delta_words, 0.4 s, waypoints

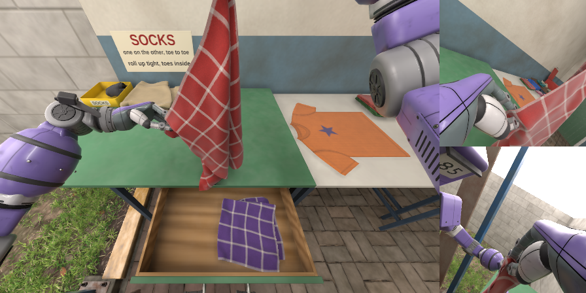R 14 -13 294, -43 88 -21, -86 -47 -22, 0, tips 15 48 121, 22 55 125, 4 54 125, -13 49 122. L -133 257 301, 87 29 -39, -41 2 -91, 0, tips 15 -45 122, 22 -54 126, 3 -49 124, -12 -47 122. Base. Head 0 48. Camera 1282, 0 74 67, 100 0 0

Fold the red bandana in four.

R right 20 down 8 tipnear 1 cw 9t503518491i498484493m500492496r500500500 L left 19 up 16 tipaway 7 ccw 1 tipleft 6t505470482i497524488m502507496r500499500 B500500500 E500499
